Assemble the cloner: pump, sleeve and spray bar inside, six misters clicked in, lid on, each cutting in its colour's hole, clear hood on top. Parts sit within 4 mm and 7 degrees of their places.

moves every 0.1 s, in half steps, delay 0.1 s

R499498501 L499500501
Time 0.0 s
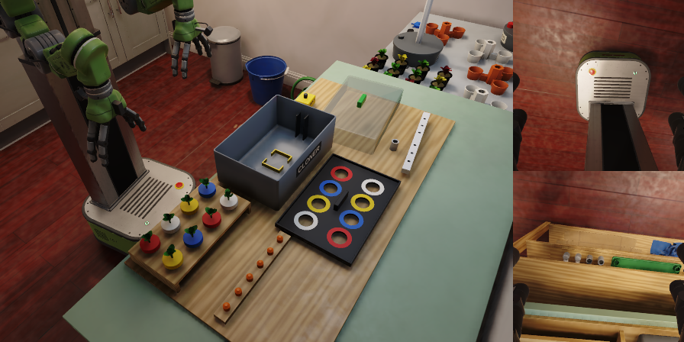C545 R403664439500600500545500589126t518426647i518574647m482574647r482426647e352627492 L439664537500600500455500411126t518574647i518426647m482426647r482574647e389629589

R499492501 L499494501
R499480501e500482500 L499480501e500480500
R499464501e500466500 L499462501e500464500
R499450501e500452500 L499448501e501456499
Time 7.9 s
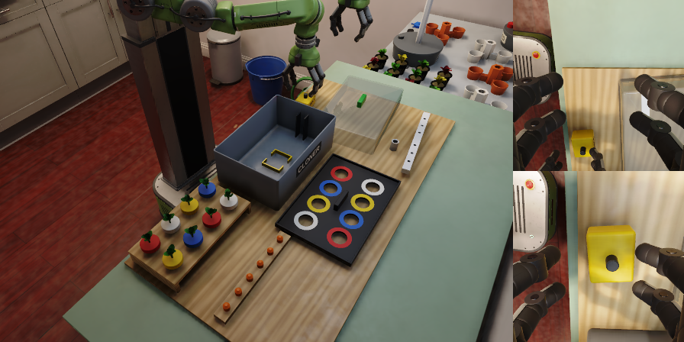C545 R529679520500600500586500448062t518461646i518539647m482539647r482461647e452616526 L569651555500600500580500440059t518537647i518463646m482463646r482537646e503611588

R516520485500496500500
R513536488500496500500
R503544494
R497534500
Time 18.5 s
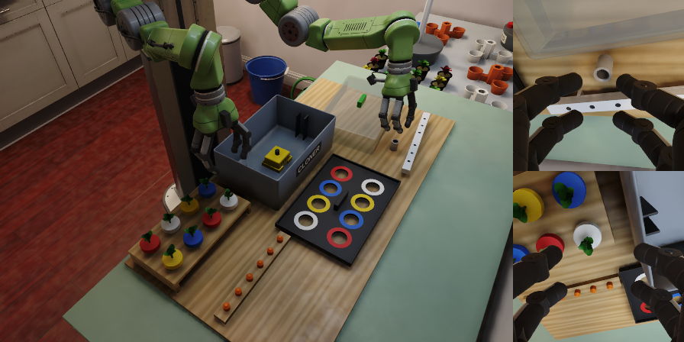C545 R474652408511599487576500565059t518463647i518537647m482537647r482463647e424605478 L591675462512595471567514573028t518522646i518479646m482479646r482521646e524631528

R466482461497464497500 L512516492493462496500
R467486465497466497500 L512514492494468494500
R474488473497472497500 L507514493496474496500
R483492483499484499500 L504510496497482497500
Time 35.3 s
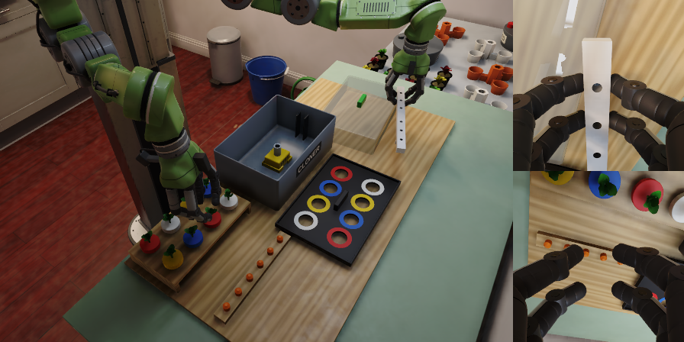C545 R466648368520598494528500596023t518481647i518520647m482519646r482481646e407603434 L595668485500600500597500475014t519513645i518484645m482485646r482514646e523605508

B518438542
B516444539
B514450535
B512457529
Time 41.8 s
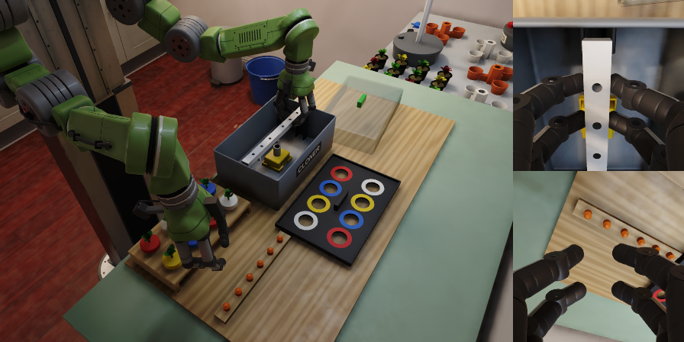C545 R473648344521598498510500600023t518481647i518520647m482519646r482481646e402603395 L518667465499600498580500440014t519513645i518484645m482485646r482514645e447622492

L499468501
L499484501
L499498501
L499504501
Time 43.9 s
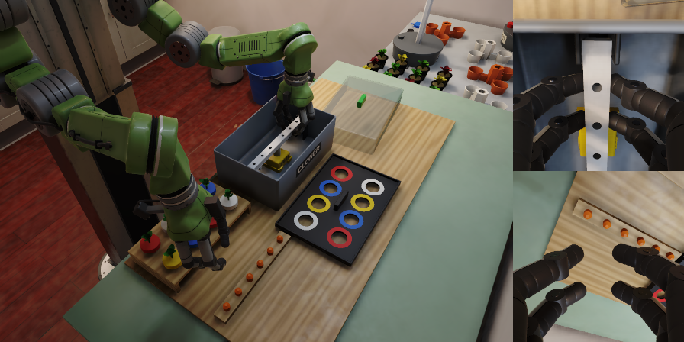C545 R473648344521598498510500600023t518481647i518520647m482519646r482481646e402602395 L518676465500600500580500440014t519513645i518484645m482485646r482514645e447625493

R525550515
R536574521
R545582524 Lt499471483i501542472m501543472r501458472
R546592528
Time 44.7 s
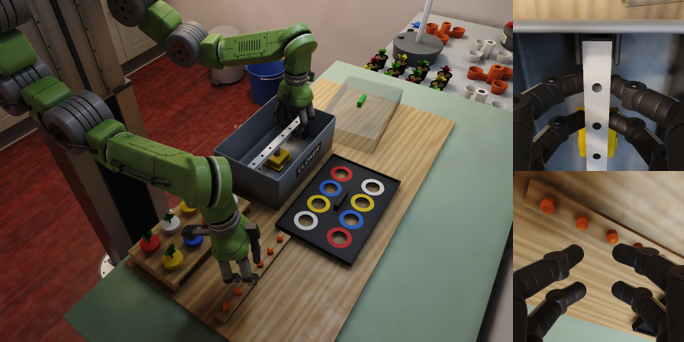C545 R487676352520598498509500600023t518481647i518520647m482519646r482481646e410615395 L518676465500600500580500440014t518513645i518484645m482484646r482514645e446625493

R508520506
R501504501
hold
hold
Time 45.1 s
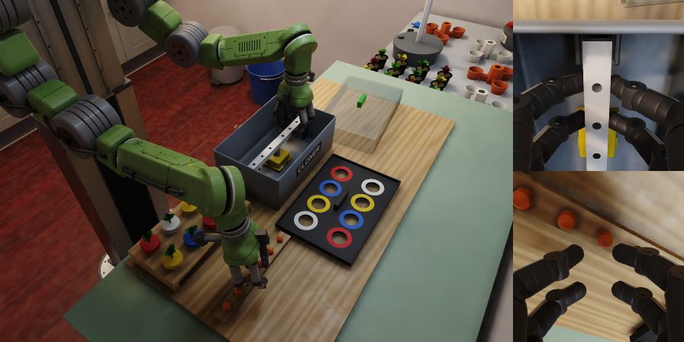C545 R491682353520598498509500600023t518481647i518520647m482519646r482481646e412617395 L518676465500600500580500440014t518513645i518484645m482484646r482514645e446625493

hold
R501512507
R501524513501500499500
R501530510
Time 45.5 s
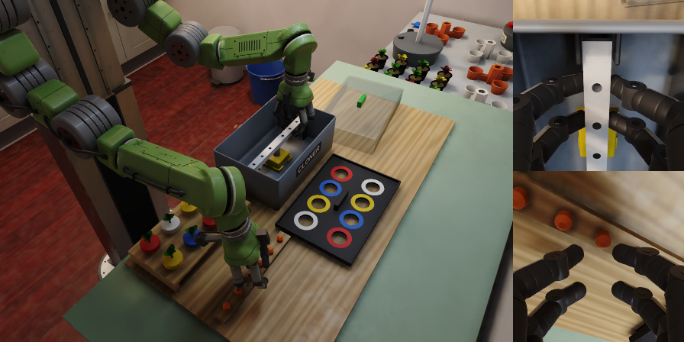C545 R491684354521598498509500600023t518481647i518520647m482519646r482481646e412617395 L518676465500600500580500440014t518513645i518484645m482484646r482514646e446625493

R498528504
R499516501
hold
hold
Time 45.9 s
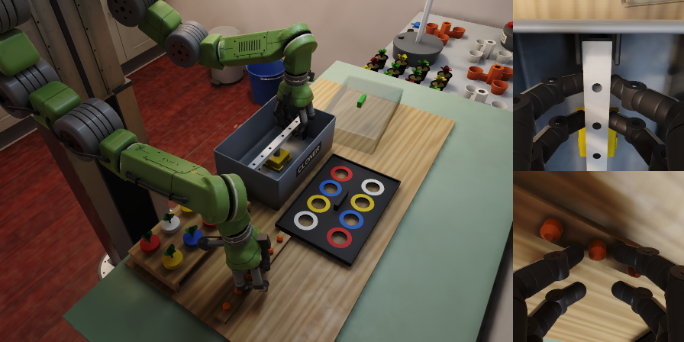C545 R491688355521598498509500600023t518481647i518520647m482519646r482481646e412619396 L518676465500600500580500440014t518513645i518484645m482484646r482514646e446625493

R497502500
Rt500499500
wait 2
Rt500505500i500495500m500496500r500504500
hold
Rt500505500m500496500r500504500
Rt500505500i500495500m500496500r500504500
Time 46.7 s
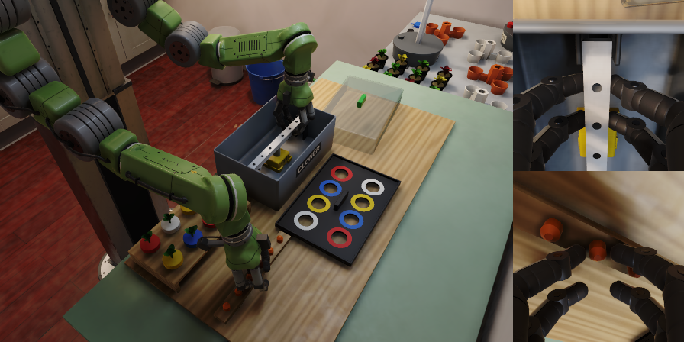C545 R491688355521598498509500600017t518484647i518517647m482517646r482483646e412619396 L518676465500600500580500440014t518513645i518484645m482484646r482514646e446625493

Rt500505500i500495500m500496500r500504500
Rt500501500i500499500m500496500r500504500
Ri500500499m500496500r500504500
Rm500496500r500504500
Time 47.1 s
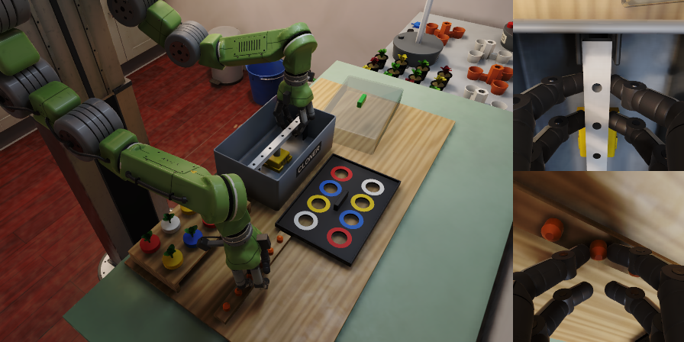C545 R491688355521598498509500600012t518486647i518515647m482512646r482488646e412619396 L518676465500600500580500440014t518513645i518484645m482485646r482514646e446625493

Rm500496501r500504501
Rm500496500r500504500
Ri500500501m500495500r500505500
Rt500504499i500496499m500496498r500504498
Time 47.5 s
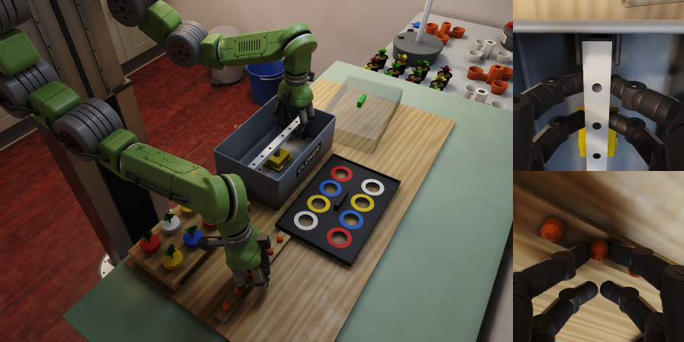C545 R491688355521598498509500600014t518486647i518516646m482508647r482492647e412619396 L518676465500600500580500440014t518513645i518484645m482484646r482514646e446625493

Rt500505498i500493498m500494497r500505497
Rr500505497
R498488504500498500500t500505498i500493497m500494497r500506497
R497466511500496500500i500493498
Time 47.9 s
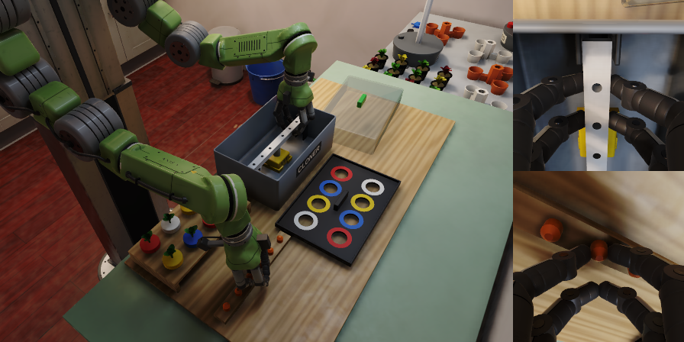C545 R491688355521598498509500600012t518488646i518515646m482506646r482493646e412619396 L518676465500600500580500440014t518513645i518484645m482484646r482514646e446625493

R498448532500488500500i500494498m500496498r500505498
R498448565500476500500t500504499i500495499r500504499
R499454586500466500500i500494498r500505498
R499456592500462500500i500493498m500495498
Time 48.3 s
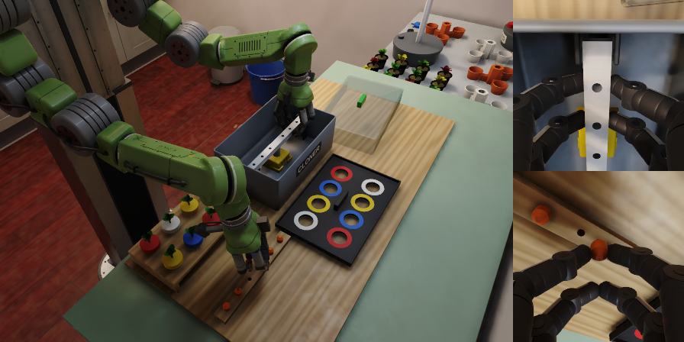C545 R491680362521598500500500600011t518488646i518515647m482506646r482493646e410617399 L518676465500600500580500440014t518513645i518484645m482484646r482514646e446625493

R501456593501462501500t500505498i500492497
R501458591501464501500
R501458591501464501500
R499458592500462500500
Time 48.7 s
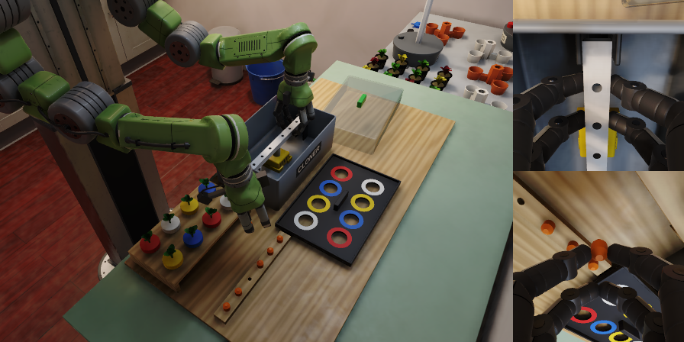C545 R492671381520598505473500596011t518488647i518515647m482506646r482494646e407615405 L518676465500600500580500440014t518513645i518484645m482484646r482514646e446625493

R498456593500462500500
R498458593501462501500
R499460592503464500500
R499464592503464500500
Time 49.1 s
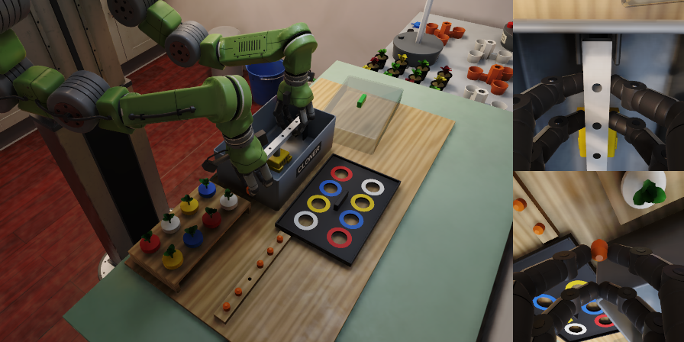C545 R492663398518598509452501587011t518488646i518515646m482506646r482494646e406612411 L518676465500600500580500440014t518513645i518484645m482484646r482514646e446625493

R501482591501464501500
R501508591500462500500
R499528583501466499500
R498536571501472499500
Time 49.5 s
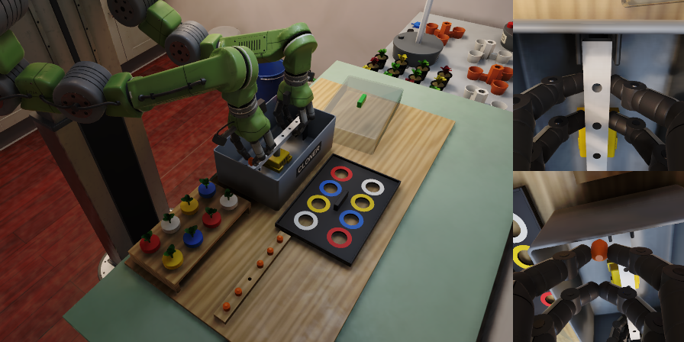C545 R492659420514598514428500569011t518488646i518515647m482506646r482494646e407610415 L518676465500600500580500440014t518513645i518484645m482484646r482514646e447625493

R497532547501482499500
R497522523501492501500
R497510503
R499502499501500499500 L497498500
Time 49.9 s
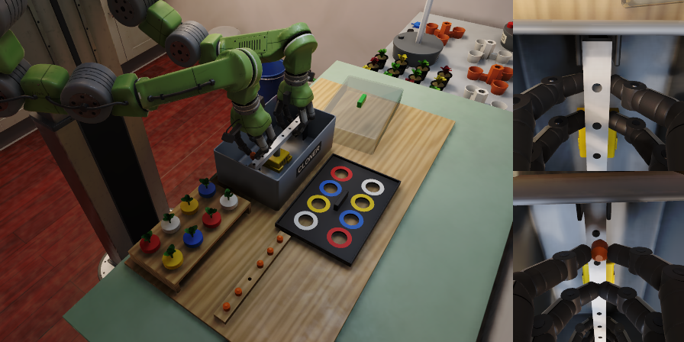C545 R492666431512598516419500558011t518488646i518515647m482506646r482494646e408613418 L518676466500600500580500440014t518513645i518484645m482485646r482514646e447625493

hold
hold
hold
hold
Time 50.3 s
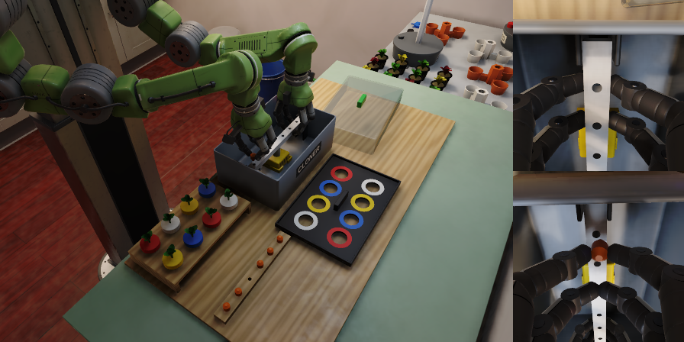C545 R492666431512598517419500558011t518488646i518515647m482506646r482494646e408613418 L518676466500600500580500440014t518513645i518484645m482485646r482514646e446625493

R496498498
hold
hold
hold
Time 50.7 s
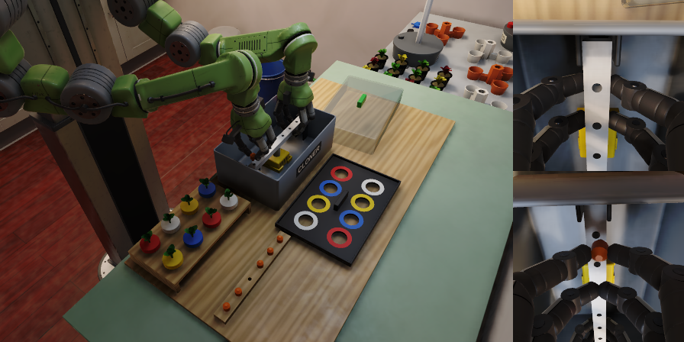C545 R492666431512598517419500558011t518488646i518515647m482506646r482494646e408613418 L518676466500600500580500440014t518513645i518484645m482484646r482514646e446625493

R496504493497500494500t500513494i500479490m500482490r500518490 Lt501467478i499548464m499548463r499454465
R493508487497500489500t500526486i500463477m500466476r500535476 Lt501466477i499549462m499550461r499453463
R493510490t500537474i500451459m500454458r500546458 L499500499r499452463
L499500499
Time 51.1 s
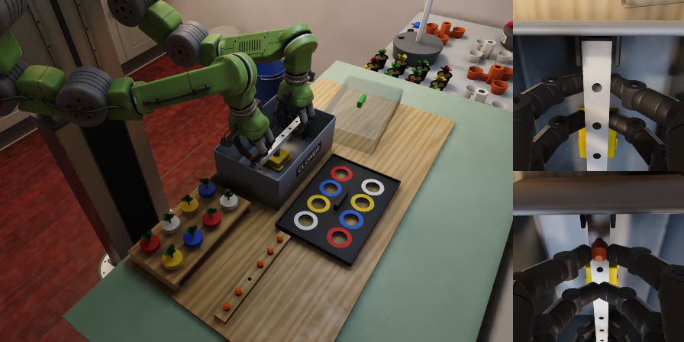C545 R492667429517597516419504558008t518489646i518513646m482505645r482495645e405615417 L518676466500600500580500440013t519513645i518484645m482485646r482514645e446625493

R499502499
Rt500535476i500451460
hold
L497500500
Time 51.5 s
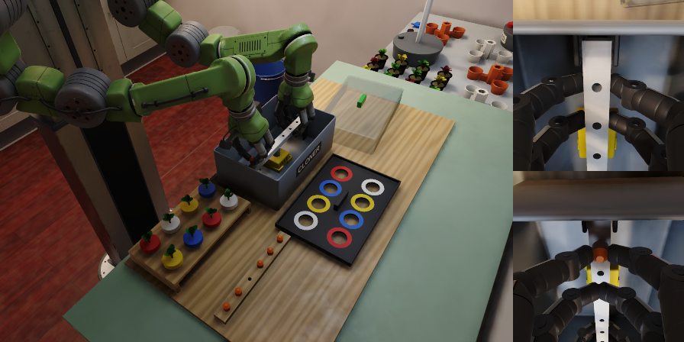C545 R492668429517597516419505558008t518490645i518514646m482504645r482496645e405615417 L518677465500600500580500440013t519513645i518484645m482485646r482514645e447625493

hold
hold
R503498503501500501500
R506496506504500504500
R504498504
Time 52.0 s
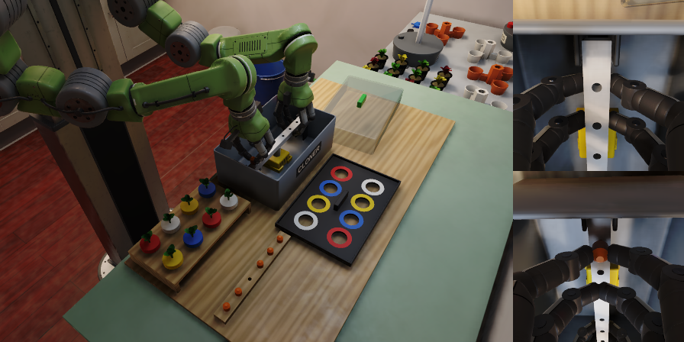C545 R492668429516597517419503558008t518490645i518514646m482504645r482496645e405615417 L518677465500600499580500440013t519513645i518484645m482485646r482514645e447625493

R501504501
R499506501
R497508500
R496508498 L497500500
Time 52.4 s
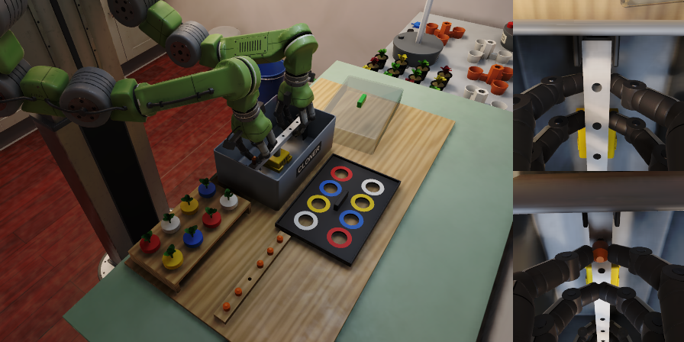C545 R493668430515597518419502558008t518490645i518514646m482504645r482496645e407615417 L518677465500600499580500440013t519513645i518484645m482485646r482514645e447625493

R496510498 L497504500
R497512500 L497508500
R497514500 L497510500
hold
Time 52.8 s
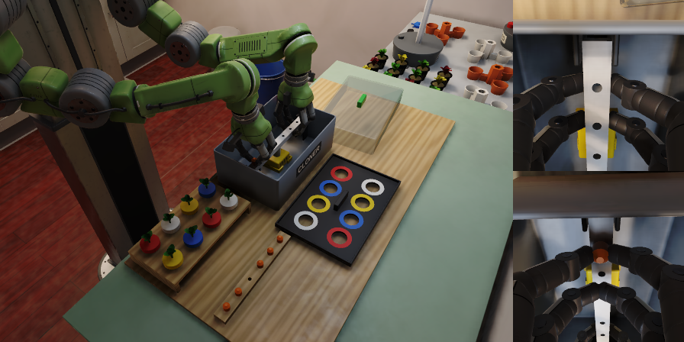C545 R493670429515597518419502558008t518491645i518514646m482504645r482496645e407616417 L518677465500600500580500440013t519513645i518484645m482485646r482514645e447625493

Rt501533477
R499508501
hold
L497510500
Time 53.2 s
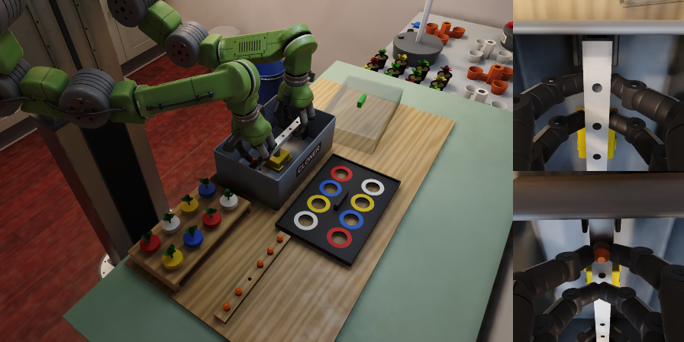C545 R493670430515597517419502558008t518491644i518515646m482504645r482496645e407616417 L518677465500600499580500440013t519513645i518484645m482485646r482514645e447625492

R497512500t500532479i500449458 L497514500
R497518500 L497518503
R496526501 L497522503
R497534500 L497530500t499465477i500548464r500452462
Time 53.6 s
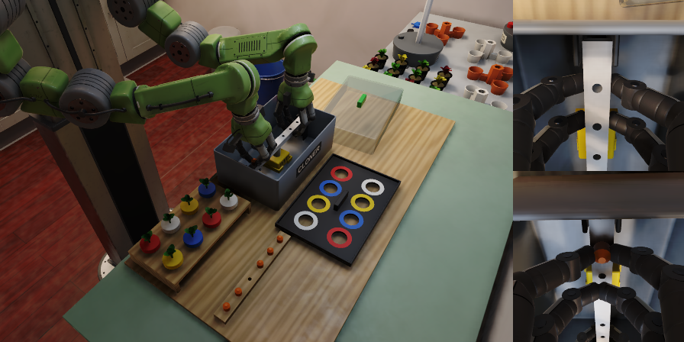C545 R493671429516597517419503558008t518492644i518515646m482504645r482496645e407616417 L518677465501600499580499440013t519513645i518484645m482485645r482514645e447626492

R497540500t500533477i500450459 L497536500
R497548500 L499542501
Ri500452463 L499542501
R499538496t501536475i500455468 L499538501
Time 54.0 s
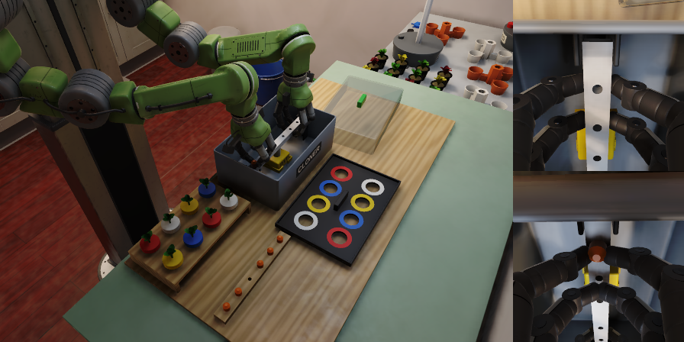C545 R493672430516597517419504558006t518489645i518511642m482504645r482496645e408617417 L518677465502600499580498440013t518513645i518484644m482485645r482514645e447626492

R500524494 L499526501
R499508496 L499512501
R499500496 L499504501
R499494496 L499500501
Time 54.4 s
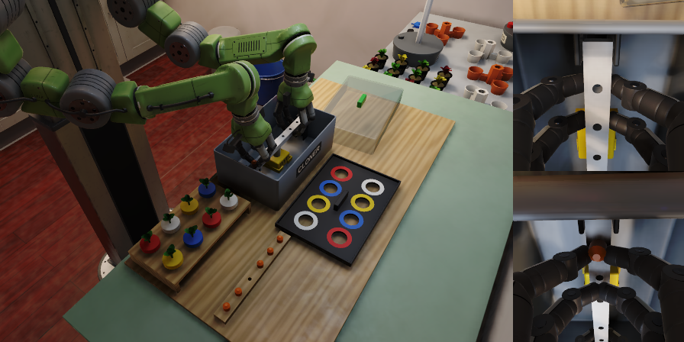C545 R493672430515597517419502558006t518489645i518511643m482504645r482496645e407617417 L518677465500600499580499440013t518513645i518484645m482485645r482514645e447626492

Ri500454465 L497498503
R496496496
hold
hold
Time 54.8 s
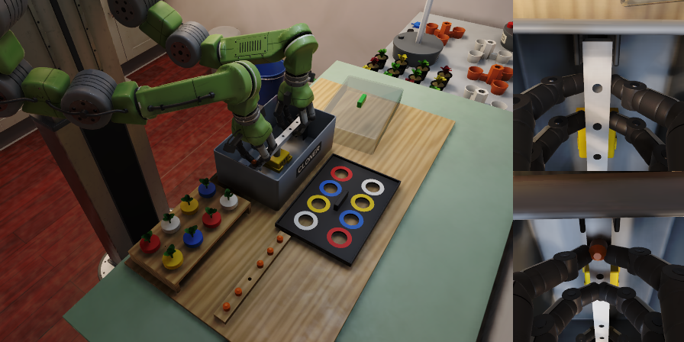C545 R493671430514597518419502558007t518489645i518511644m482504645r482496645e407616417 L518677465499600499580500440013t518513645i518484645m482485645r482514645e447626492

L499500501
hold
Rt500528483i500462475m500463472r500537472 Lt500473484i500539476m500540474r500460474
R496498498t500510496i500485494m500485493r500515493 L497498503t500490496i500515494m500516494r500484494
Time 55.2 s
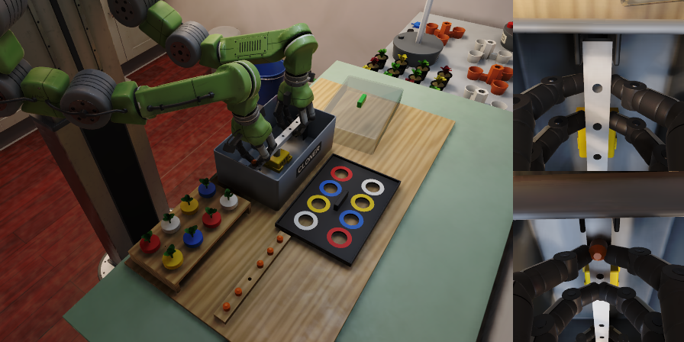C545 R493671430515597518419502558007t518489645i518511644m482504645r482496645e407616417 L518677465499600499580500441013t518513645i518484645m482485645r482514645e447625492

Rt500499500i500500501m500500501r500500501 Lt500501500i500500501m500500501r500500501
R496498498i500501500m500501500r500499500 L497498503t500501500i500499500m500499500r500501500
R494494497t500499499i500501499m500501499r500499499 Lt500501499i500499499m500499499
R492472494499498501500t500499499i500501499m500501499r500499499e501498499 Lt500501499i500499499m500499499r500501499e500498500
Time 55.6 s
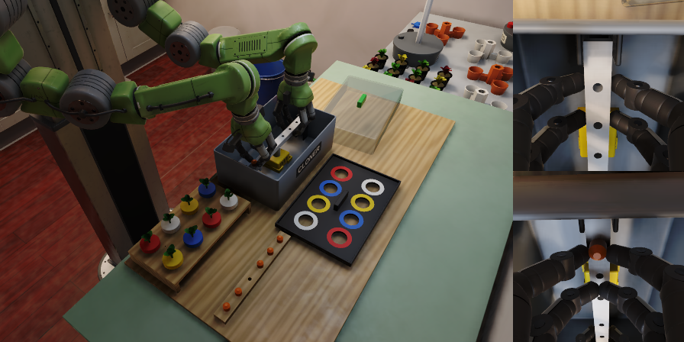C545 R493671430515597518419502558012t518486646i518514645m482507646r482493646e407616417 L518676465500600499580500440019t518516646i518482646m482483646r482517647e447625493

R488450487t500495500i500505500m500506500r500494500e500488497 L497494500t500504500i500496500m500496500r500504499
R470444463496500501500t500491501i500511502m500514501r500486501e485482493 L496470496t500506501i500495501m500495501r500506500e500494500
R448454439494500506500t500493501i500509502m500513501r500486501e472492488 L492446483i500496501
R434470422491500508500i500504502m500510501e466512485 L484446449499500501500i500499501
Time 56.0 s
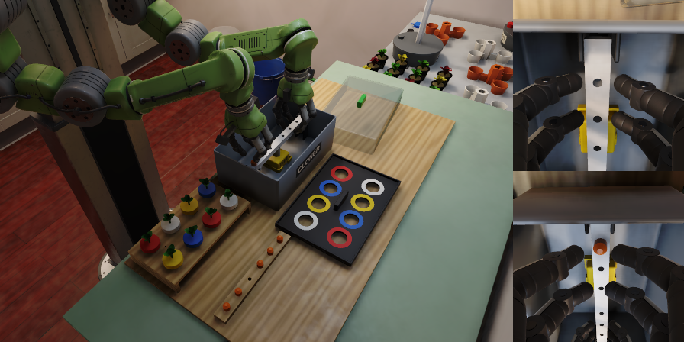C545 R489662424514598516418502558026t518479646i518521645m482516646r482484646e405614416 L518673465500600499580500440027t518521646i518478646m482479646r482521646e447624493

R431482416491500508500e465516486 L475458413496500504500e517478478
R430492415491500508500e464514488 L471470395496500504500e520486472
R431494414491500508500m500501500r500499500e465506489 L471474392496500504500e521488467
R430498415490500510500e468502492 L471478392493498504500e522492462
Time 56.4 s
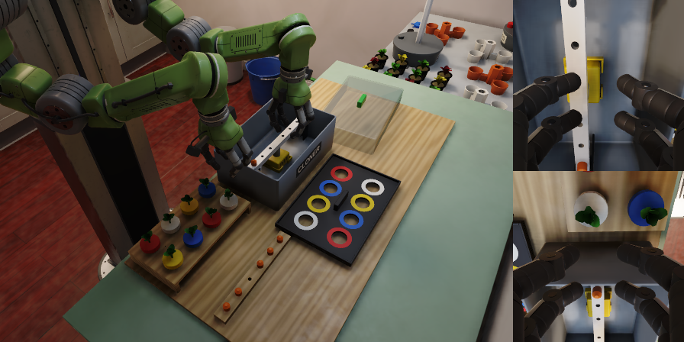C545 R474658407509599510418502558030t518477647i518523647m482522647r482478647e397617414 L513664447498600498580500440029t518522646i518478646m482477647r482523646e450620488

R430498415490500510500e469498494 L470478393493498504500
R431496416491500508500e470496495 L470480393493500504500i500499500
R430496418491500508500e475496497 L470482393493500504500
R437498425491500508500e482500498 L470486390493498504500e515498469
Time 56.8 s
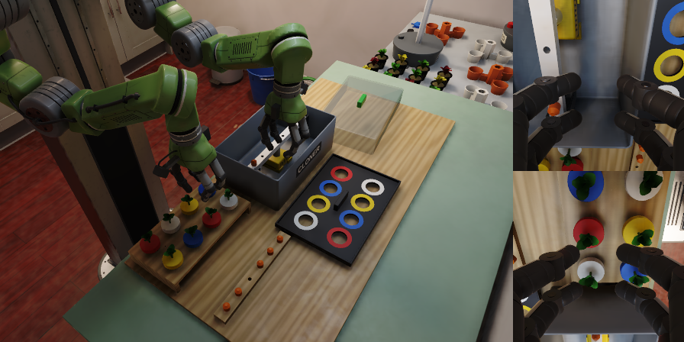C545 R460657389504600504418501558030t518477647i518523647m482523647r482477647e389617412 L507660424495600494581500441029t518522646i518477646m482477647r482523646e454618480

R449498438493500507500 L470494390493498504500
R467498462494500506500 L471506392494500503500
R485500484 L473518396494500503500
R493500496 L473532399493500504500
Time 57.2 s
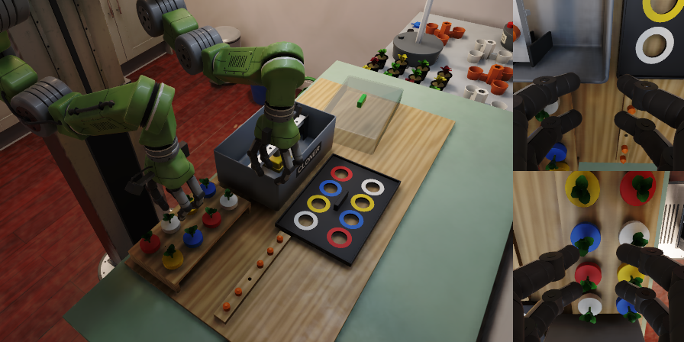C545 R451656378501600500418500558030t518477647i518523647m482523647r482477647e386616412 L501660401493599491581501441030t518522646i518477646m482477647r482523646e459617467

R497500500 L474542400493498504500
L475552405491498503500
L475556405491498503500
L475558407
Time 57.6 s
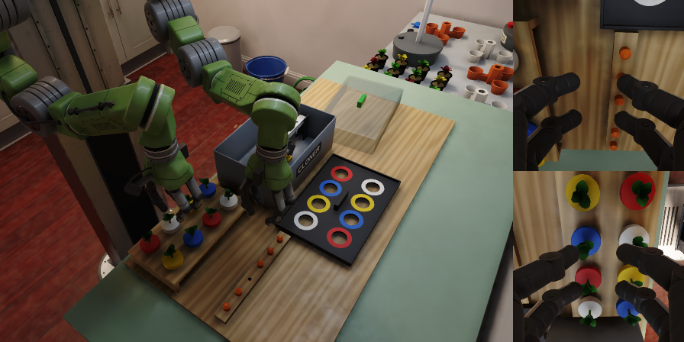C545 R451657378500600500418500558030t518477647i518523647m482523647r482477647e386616412 L495670380490599487581501442030t518523646i518477646m482477647r482523646e461618455

L475556410493500501500
L481552425493500501500
L487548446493498501500
L494540473
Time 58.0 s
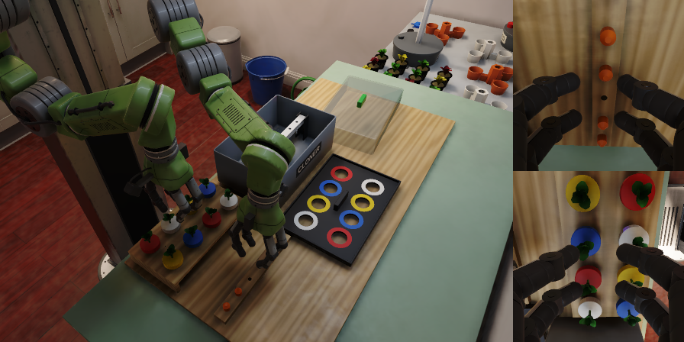C545 R451657377500600500418500558030t518477647i518523647m482523647r482477647e386616412 L491681362488598485581501442030t518523646i518477646m482477647r482523646e463614442

L499534493
L503526503
L503518506
hold
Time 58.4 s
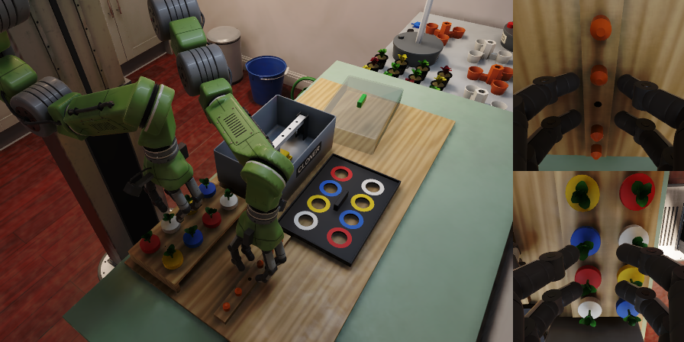C545 R451657378500600500418500558030t518477647i518523647m482523647r482477647e386616412 L490688360488598483582500442030t518523646i518477646m482477647r482523646e463613439

L500502503
hold
hold
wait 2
R500498506
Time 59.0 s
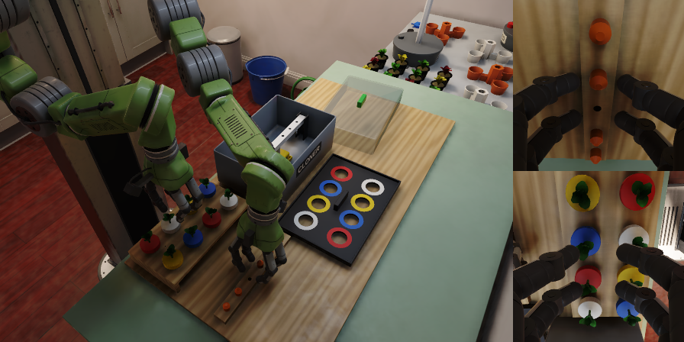C545 R451657377500600500418500558030t518477647i518523647m482523647r482477647e386616412 L490688360488598483582500442030t518523646i518477647m482477647r482523646e464614439

L500498506
hold
hold
hold
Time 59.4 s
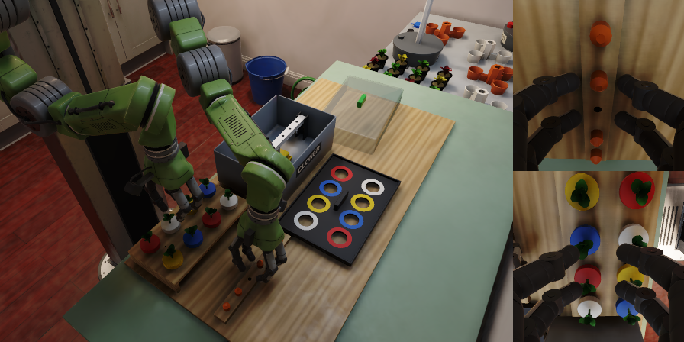C545 R451657378500600500418500558030t518477647i518523647m482523647r482477647e386616412 L491688360488598483582500443030t518523646i518477646m482477647r482523646e463614439

Lt500496500i500505500m500505500r500496500
hold
Lt500496500i500505500m500505500r500496500
Lt500496500i500505500m500505500r500496500
Li500505500m500505500r500496500
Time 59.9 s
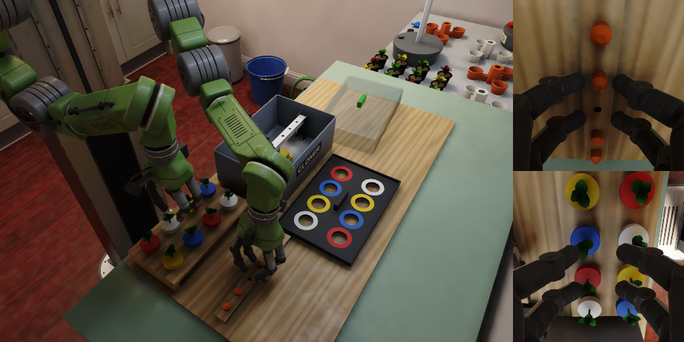C545 R451657378500600500418500558030t518477647i518523647m482523647r482477647e386616412 L491688360488598483582500442021t518518646i518482647m482482647r482519646e463614439

Lt500496500i500505500m500505500r500496500
Lt500496501i500501500m500505500r500496501
Lt500496501i500500499m500505500r500496501
Lt500501500m500505500r500495500
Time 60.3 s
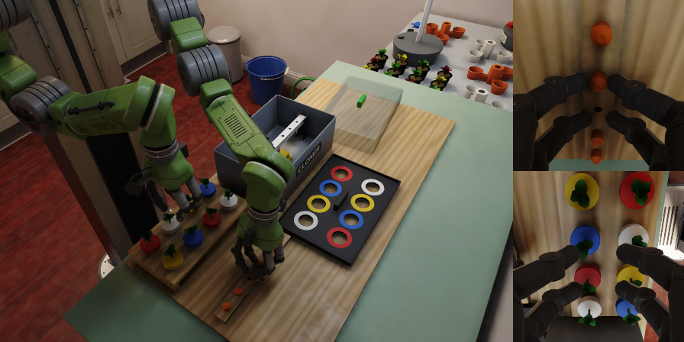C545 R451656378500600500418500558030t518477647i518523647m482523647r482477647e386616412 L491688360488598483582500443014t518514647i518484647m482488647r482514647e463614439

Lm500506500r500494500
Lm500506500r500494500
Li500499500r500494500
Lt500497499i500502499m500503498r500497498
